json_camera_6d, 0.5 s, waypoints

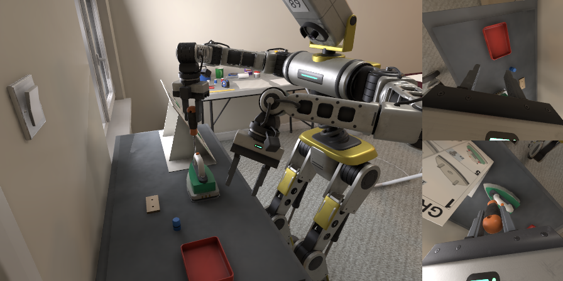R -61 -77 932, 4 90 43, 91 14 -40, 33. L 73 106 659, -33 92 24, -93 -36 9, 54. Base. Camera 574, -4 -90 -43
{"right": {"position": [-0.061, -0.077, 0.932], "rotation": [0.418, -0.407, 0.812, 0.907, 0.144, -0.395], "gripper": 0.033}, "left": {"position": [0.073, 0.106, 0.659], "rotation": [-0.169, 0.189, -0.967, -0.930, -0.356, 0.093], "gripper": 0.054}, "base": [0.000, 0.000, 0.000]}

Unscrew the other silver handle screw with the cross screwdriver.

{"right": {"position": [-0.061, -0.084, 0.930], "rotation": [0.592, -0.371, 0.715, 0.805, 0.223, -0.550], "gripper": 0.000}, "left": {"position": [0.073, 0.106, 0.659], "rotation": [-0.170, 0.189, -0.967, -0.930, -0.356, 0.093], "gripper": 0.054}, "base": [0.000, 0.000, 0.000]}
